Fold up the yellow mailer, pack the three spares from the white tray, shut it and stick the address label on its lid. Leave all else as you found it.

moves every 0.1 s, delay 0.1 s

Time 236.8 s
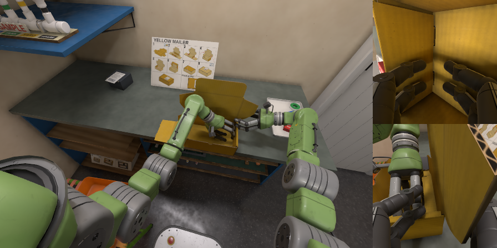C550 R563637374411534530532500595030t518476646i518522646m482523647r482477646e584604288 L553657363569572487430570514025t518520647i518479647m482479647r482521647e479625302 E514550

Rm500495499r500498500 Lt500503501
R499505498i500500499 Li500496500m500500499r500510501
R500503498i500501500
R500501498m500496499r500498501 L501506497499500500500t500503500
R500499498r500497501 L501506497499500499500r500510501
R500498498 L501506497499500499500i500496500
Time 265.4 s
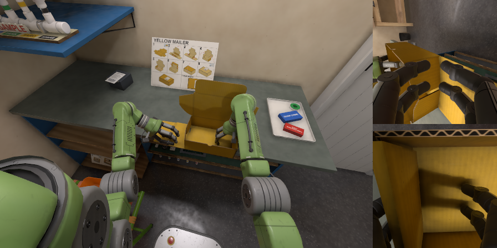C550 R553660356498600501402497521076t518454646i518546647m482548647r482454647e554610279 L482651352581557487445582518024t519521647i518481647m482480647r482520646e450623285 E514550

L460518472512499498500t500511500
Rm500501500 L470534481499499501500m500493500r500507500
Rm500499500 L480547492489498502500
Ri500490500m500499500 L489554499486498502500
L496555502489497502500
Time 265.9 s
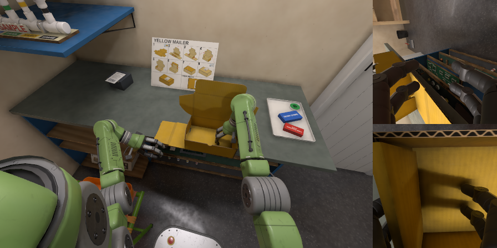C550 R553660356498600501402498521076t518454646i518546647m482548647r482454647e554610280 L467670344582556488445582514047t519532647i518469647m482468647r482532646e446629281 E514550

Rm500499500 L501553505495496502500
Rm500499500 L504541512499495502500
Rm500499500 L507522523500493502500
Ri500491500m500498500 L505501525501493502500
L501484518
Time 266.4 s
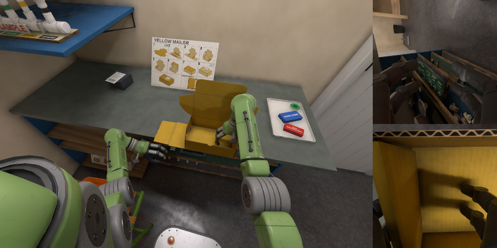C550 R553660356498600501402497521075t518454646i518545646m482547646r482454647e554610279 L469687352582557492444582505047t519532647i518469647m482468647r482532646e445635287 E514550

Ri500492501 L495473510501498501500
L491469505
Rm500497500 L491468502
L494466501
L498465500
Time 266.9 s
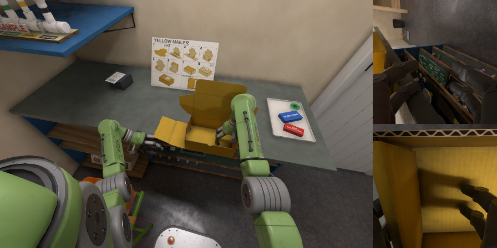C550 R553660356498600501402498521076t518454646i518546646m482546646r482454647e554610279 L465671355581558494442582504047t519532647i518469647m482469647r482532646e443630288 E514550

Ri500492501 L502465500
Rm500498501 L506466500m500499500
L511467501500502499500
L515468503502503499500
L517470505505504499500
